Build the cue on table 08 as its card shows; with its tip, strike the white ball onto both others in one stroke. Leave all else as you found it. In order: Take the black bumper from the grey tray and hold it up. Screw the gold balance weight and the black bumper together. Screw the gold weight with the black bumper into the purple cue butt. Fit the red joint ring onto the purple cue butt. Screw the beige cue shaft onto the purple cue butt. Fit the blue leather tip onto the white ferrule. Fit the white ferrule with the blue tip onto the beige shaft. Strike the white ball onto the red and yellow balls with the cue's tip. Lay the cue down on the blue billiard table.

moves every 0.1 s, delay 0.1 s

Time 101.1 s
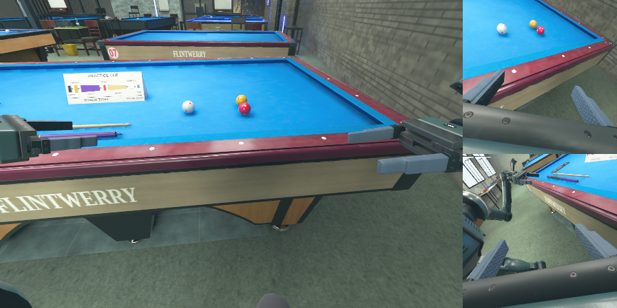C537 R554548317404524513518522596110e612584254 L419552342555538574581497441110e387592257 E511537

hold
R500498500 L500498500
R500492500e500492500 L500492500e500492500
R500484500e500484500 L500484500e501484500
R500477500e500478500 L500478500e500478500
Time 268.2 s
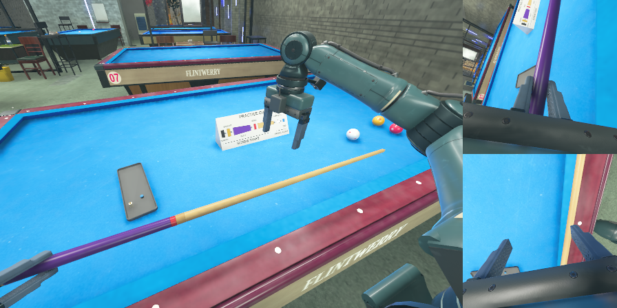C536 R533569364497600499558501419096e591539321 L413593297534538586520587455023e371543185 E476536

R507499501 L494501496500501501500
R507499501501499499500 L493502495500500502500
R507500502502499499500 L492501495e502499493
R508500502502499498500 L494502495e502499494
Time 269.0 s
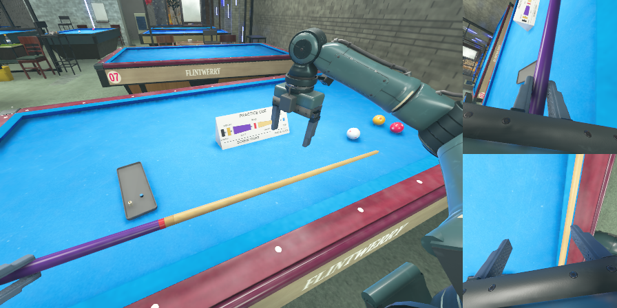C536 R539568365502600504561502421096e595538319 L408592294534538586519587454023e372541181 E476536

R508500502502499498500 L494501496
R508500501502499498500 L494501496
R508500501502499499500e505496496 L494500496
R512500503503498498500 L490501494
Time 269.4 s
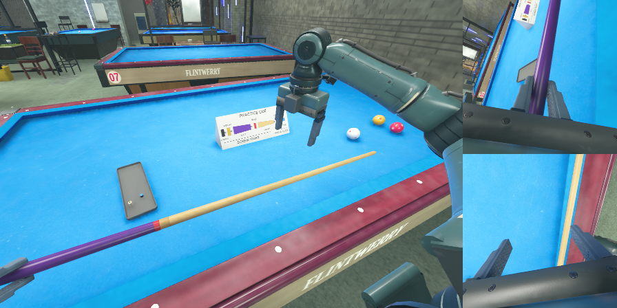C536 R542568366504600506563502423096e596538318 L406592293534538586519587454023e373540179 E476536

R527501506507494495500 L476501488
R541503509511491492500 L460501482
R546505510513490490500 L453500478499497502500
R544507510513490490500 L453501478
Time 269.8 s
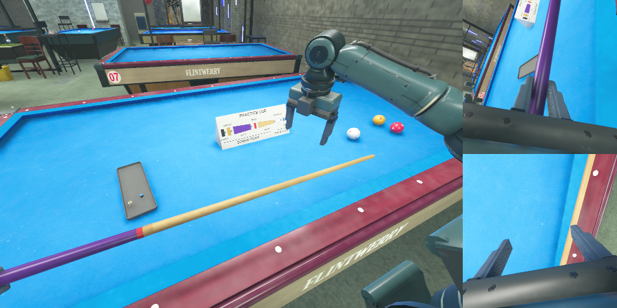C536 R553568369510598516569505428096e602538312 L396592289535537586519587455023e375539174 E476536

R540509509513490490500 L452501479
R536511508513490490500 L452500480
R532514506513490490500 L452500479
R529516506513490490500e512500483 L453500480e514549485
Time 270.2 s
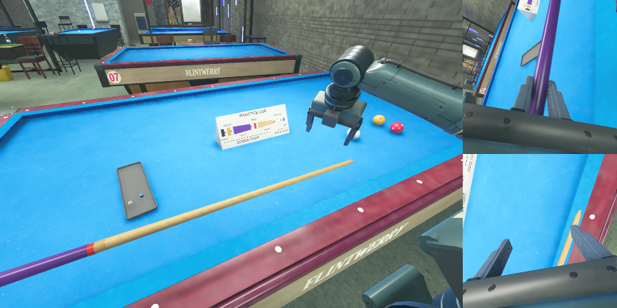C536 R570572373520591537580506441096e612540301 L376592280535537586520587454023e378538169 E476536

R527517506513490490500e517498470 L452500480e511548489
R525518505514490491500e516497470 L446500479e503540498
R523518504513490491500 L439503475e496525509
R519516504512491491500 L441504476e491510514
